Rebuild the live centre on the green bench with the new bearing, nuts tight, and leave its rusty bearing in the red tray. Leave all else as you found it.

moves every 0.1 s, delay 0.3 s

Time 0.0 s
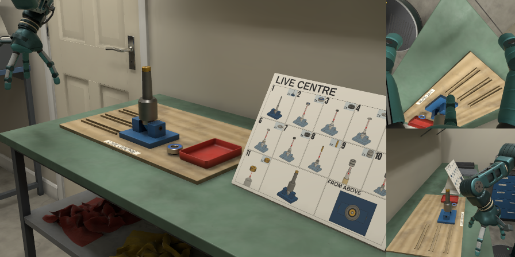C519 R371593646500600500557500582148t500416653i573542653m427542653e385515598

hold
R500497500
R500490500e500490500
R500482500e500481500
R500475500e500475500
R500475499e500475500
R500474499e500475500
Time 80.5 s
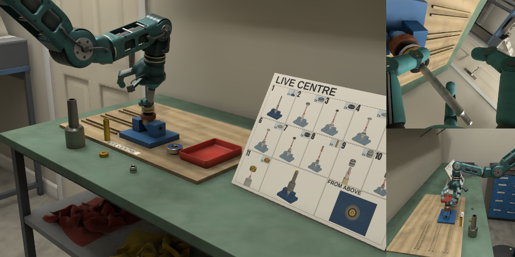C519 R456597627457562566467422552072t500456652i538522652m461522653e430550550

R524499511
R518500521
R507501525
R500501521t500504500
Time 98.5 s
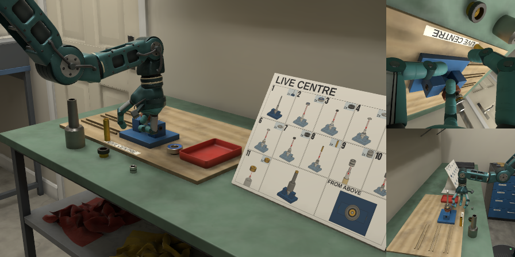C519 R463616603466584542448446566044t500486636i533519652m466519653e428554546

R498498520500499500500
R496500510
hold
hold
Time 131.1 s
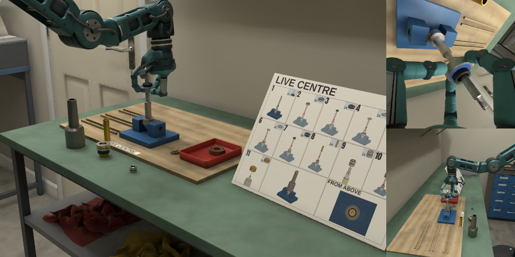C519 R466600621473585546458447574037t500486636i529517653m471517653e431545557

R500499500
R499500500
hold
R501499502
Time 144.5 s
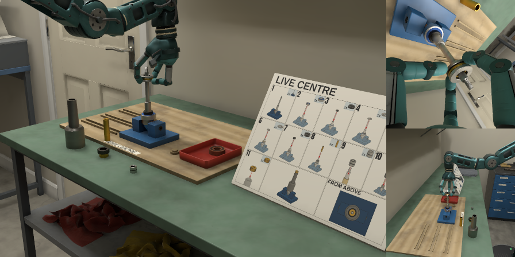C519 R467593622464585539442447562032t500486636i526515653m475515653e434539561

R500509499
R499503499
hold
hold
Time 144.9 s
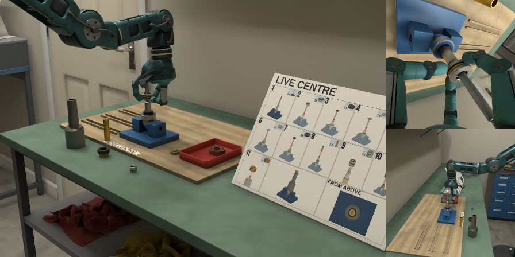C519 R467604622471585544453447571032t500486636i526515653m475515653e432542559

R500502500
R500504500
R500504500
R500503500
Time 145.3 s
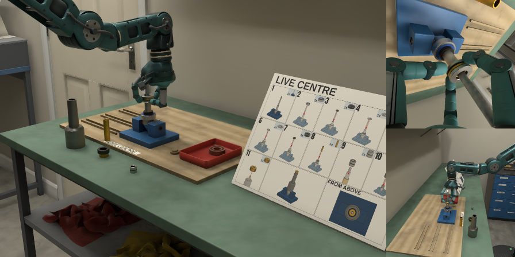C519 R466605622471585544453447571032t500486636i526515653m475515653e432542559

R500502500
hold
hold
R500502500
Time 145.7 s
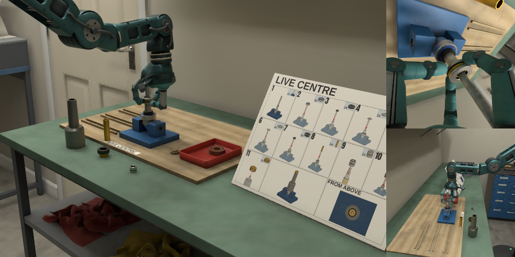C519 R466606622471585544453447571032t500486636i526515653m475515653e432542559

R500505500
R500507500
R500507500
R500509500
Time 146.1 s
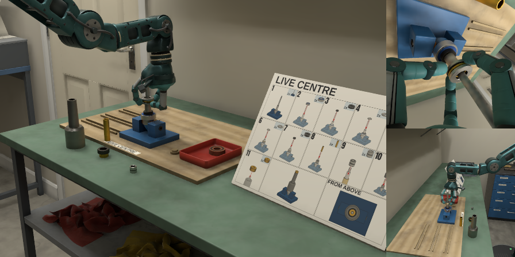C519 R466607622471585544453447571032t500486636i526515653m475515653e432542559

R500511499
R500509499
R500506500
R500503500
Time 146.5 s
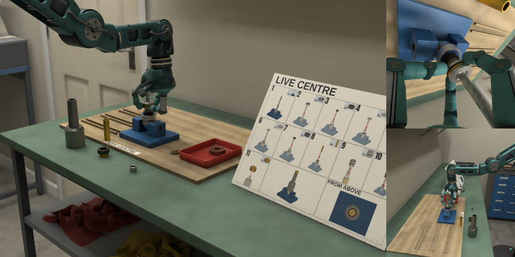C519 R466611622470585544453447571032t500486636i526515653m475515653e433541560

R500501500
hold
hold
Ri507504500m494504500
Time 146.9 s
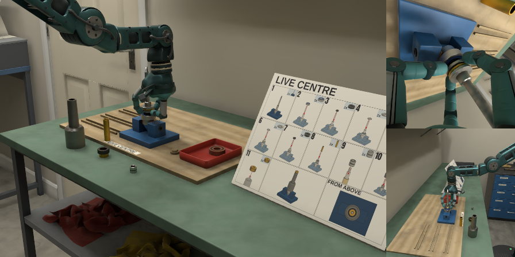C519 R466613622471585544453447571032t500486636i526515653m475515653e433540560

Ri506503500
Ri506503500
Ri506504500m494504500
Ri503502499m497502499
hold
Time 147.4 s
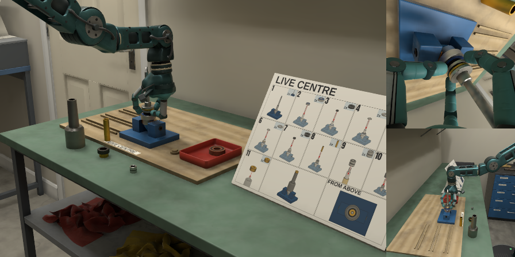C519 R466613622471585544453447571039t500486636i530517653m470517653e433540560

hold
hold
hold
R503499495
R507498489
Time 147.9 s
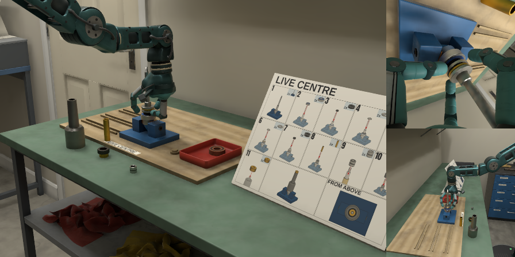C519 R466613622471585544453447571045t500486636i534520653m467519652e433540560

R509497483500502500500
R507496479
R498499470
R488503462500499500500
R472509461500497500500
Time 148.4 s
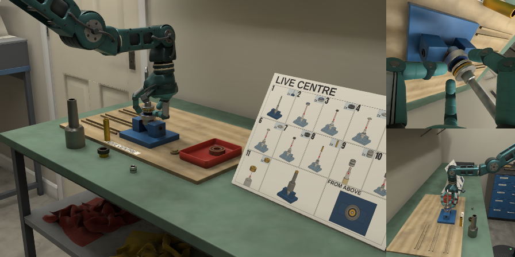C519 R469612617471585545455447572045t500486636i534520653m467519652e433545555

R459514465500496500500
R450519473
R448523479500498501500
R452525484
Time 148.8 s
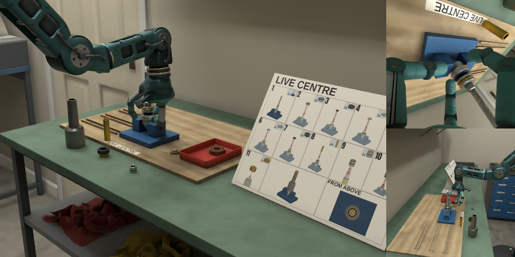C519 R462614602471585544453447571045t500486636i534520653m467519652e422560541

R460524487500500500500
R473519492500502500500
R485513495500503500500
R494507498
